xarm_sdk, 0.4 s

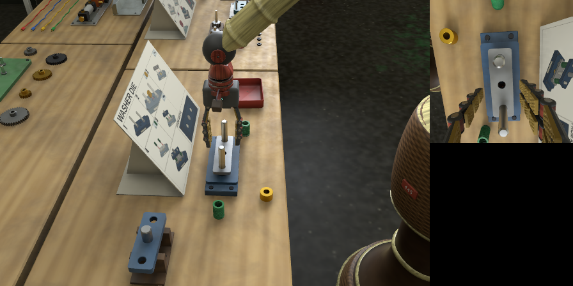R 662 -259 109, -1 1 -100, 92 -40 -1, 68. Camera 955 633 874, -22 -74 -64, -95 31 -3
arm.set_servo_cartesian([662.0, -259.3, 109.0, -179.3, -0.4, 66.2])
arm.set_gripper_position(435)

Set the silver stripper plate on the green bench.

arm.set_servo_cartesian([661.3, -259.1, 106.1, -179.5, -0.3, 66.3])
